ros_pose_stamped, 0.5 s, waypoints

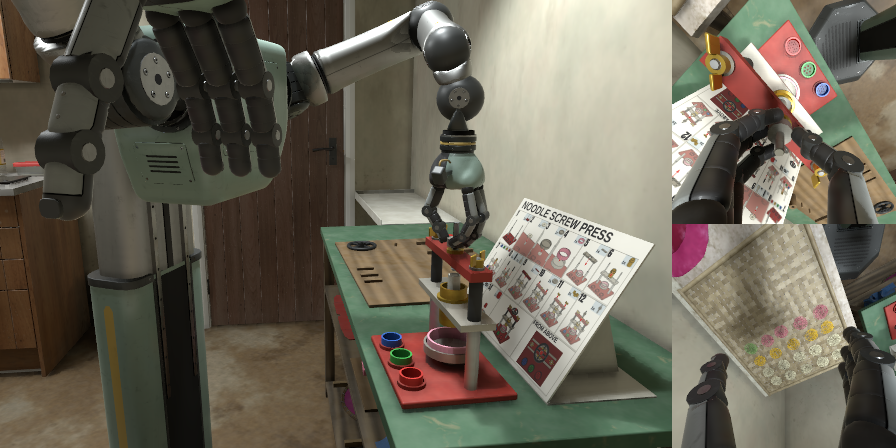R 376 -546 440, 0 0 -100, 0 100 0, 126, tips 0 -75 145, 23 74 147, 0 74 147, -23 74 147. L 469 86 253, 0 1 -100, -96 29 1, 25, tips 0 17 144, 23 -10 144, 0 -25 147, -23 -10 144. Base. Camera 556 -786 469, -32 92 -22, 94 33 -1
right_pose: {position: {x: 0.3756, y: -0.5463, z: 0.4396}, orientation: {x: 0.000, y: -1.000, z: -0.001, w: 0.001}}
right_gripper: {position: 0.1261}
right_thumb: {thumb_x: 0.0000, thumb_y: -0.0753, thumb_z: 0.1451}
right_index: {index_x: 0.0230, index_y: 0.0737, index_z: 0.1467}
right_middle: {middle_x: 0.0000, middle_y: 0.0737, middle_z: 0.1467}
right_ring: {ring_x: -0.0230, ring_y: 0.0737, ring_z: 0.1467}
left_pose: {position: {x: 0.4693, y: 0.0865, z: 0.2529}, orientation: {x: 0.595, y: -0.804, z: -0.004, w: 0.000}}
left_gripper: {position: 0.0246}
left_thumb: {thumb_x: 0.0000, thumb_y: 0.0172, thumb_z: 0.1437}
left_index: {index_x: 0.0230, index_y: -0.0098, index_z: 0.1442}
left_middle: {middle_x: 0.0000, middle_y: -0.0250, middle_z: 0.1466}
left_ring: {ring_x: -0.0230, ring_y: -0.0099, ring_z: 0.1441}
base: {forward: 0.0000, left: 0.0000, turn_left: 0.000}

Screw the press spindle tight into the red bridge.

right_pose: {position: {x: 0.3758, y: -0.5459, z: 0.4397}, orientation: {x: 0.000, y: -1.000, z: 0.000, w: 0.001}}
right_ring: {ring_x: -0.0230, ring_y: 0.0736, ring_z: 0.1468}
left_pose: {position: {x: 0.4723, y: 0.0874, z: 0.2524}, orientation: {x: 0.277, y: -0.961, z: -0.003, w: 0.003}}
left_gripper: {position: 0.0089}
left_thumb: {thumb_x: 0.0000, thumb_y: -0.0077, thumb_z: 0.1308}
left_index: {index_x: 0.0230, index_y: -0.0018, index_z: 0.1403}
left_middle: {middle_x: 0.0000, middle_y: -0.0044, middle_z: 0.1406}
left_ring: {ring_x: -0.0230, ring_y: -0.0023, ring_z: 0.1418}
base: {forward: 0.0001, left: 0.0000, turn_left: 0.000}
